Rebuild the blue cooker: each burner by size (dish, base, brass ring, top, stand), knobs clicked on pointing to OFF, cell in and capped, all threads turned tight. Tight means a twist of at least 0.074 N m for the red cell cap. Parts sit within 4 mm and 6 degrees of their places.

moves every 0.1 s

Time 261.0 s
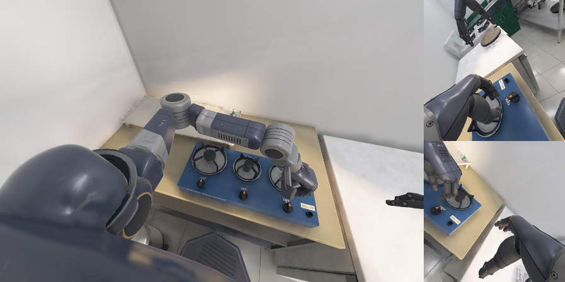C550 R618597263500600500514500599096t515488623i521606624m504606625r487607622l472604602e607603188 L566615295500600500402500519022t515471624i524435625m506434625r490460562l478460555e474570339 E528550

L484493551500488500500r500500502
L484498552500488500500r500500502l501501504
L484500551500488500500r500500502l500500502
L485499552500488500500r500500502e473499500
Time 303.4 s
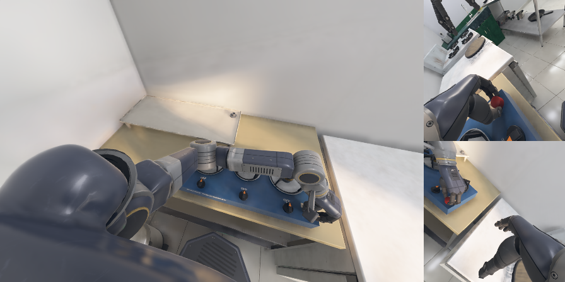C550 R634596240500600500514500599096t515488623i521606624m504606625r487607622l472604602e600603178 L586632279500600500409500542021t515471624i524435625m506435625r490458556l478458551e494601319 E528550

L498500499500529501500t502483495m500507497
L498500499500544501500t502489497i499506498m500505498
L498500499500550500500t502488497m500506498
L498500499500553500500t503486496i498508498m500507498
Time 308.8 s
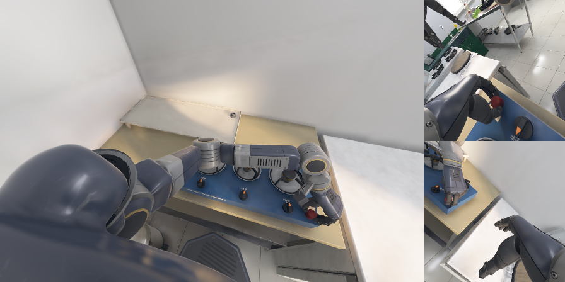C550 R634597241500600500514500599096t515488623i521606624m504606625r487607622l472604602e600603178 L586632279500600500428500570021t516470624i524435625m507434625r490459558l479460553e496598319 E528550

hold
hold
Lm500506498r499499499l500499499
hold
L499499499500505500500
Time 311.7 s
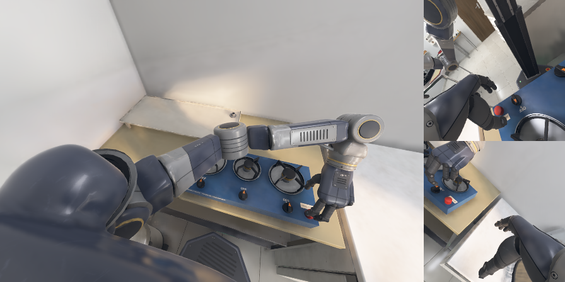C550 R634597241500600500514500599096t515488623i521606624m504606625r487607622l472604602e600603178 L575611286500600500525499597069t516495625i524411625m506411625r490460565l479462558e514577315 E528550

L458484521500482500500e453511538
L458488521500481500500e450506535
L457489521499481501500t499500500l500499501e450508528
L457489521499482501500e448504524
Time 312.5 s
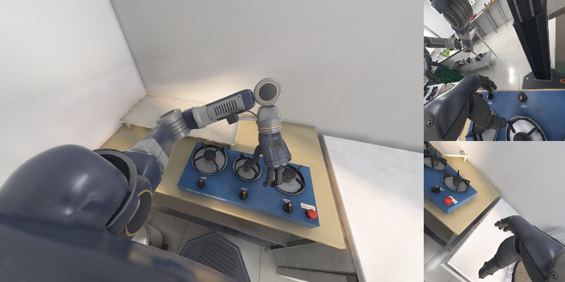C550 R634596240500600500514500599096t515488623i521606624m504606625r487607622l472604602e601603178 L539601305500600500469500595070t515496625i524411625m507411625r490460566l479461560e469584337 E528550

L471492515500487500500
L479494510500491500500
L486496506500495501500
L492498503500498501500
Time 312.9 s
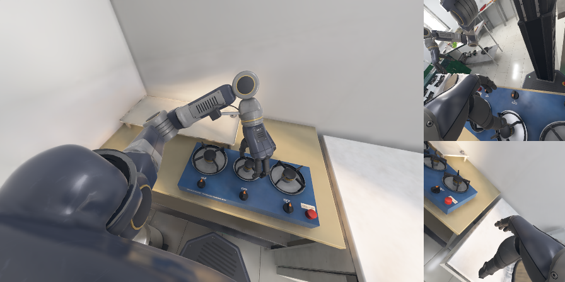C550 R634596240500600500514500599096t515488623i521606624m504606625r487607622l472604602e601603178 L531599309500600500458500591070t515496625i524411625m507411625r490460566l479461560e458585336 E528550

L497499501500499500500
hold
hold
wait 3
L500500500
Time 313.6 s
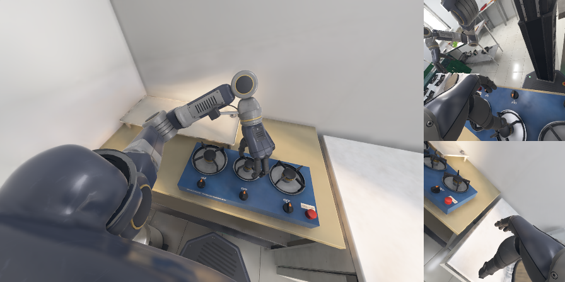C550 R634596240500600500514500599096t515488623i521606624m504606625r487607622l472604602e600603178 L531599309500600500458500591070t515496625i524411625m507411625r490460566l479461560e457585336 E528550

hold
hold
hold
hold
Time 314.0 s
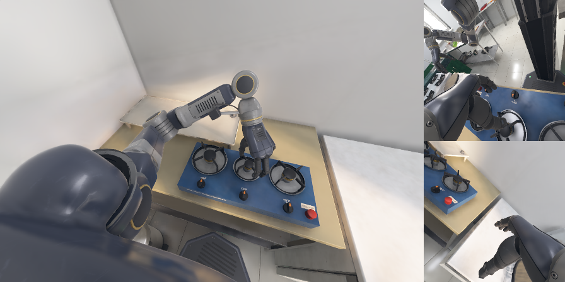C550 R634596240500600500514500599096t515488623i521606624m504606625r487607622l472604602e600603178 L532599309500600500458500591070t515496625i524411625m507411625r490460566l479461560e458585336 E528550

hold
hold
hold
hold
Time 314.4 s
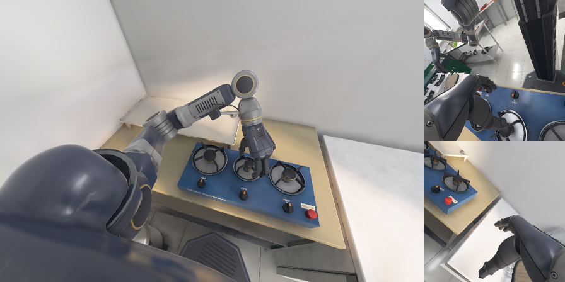C550 R634596240500600500514500599096t515488623i521606624m504606625r487607622l472604602e600603178 L532599309500600500458500591070t515496625i524411625m507411625r490460566l479461560e458585336 E528550

done
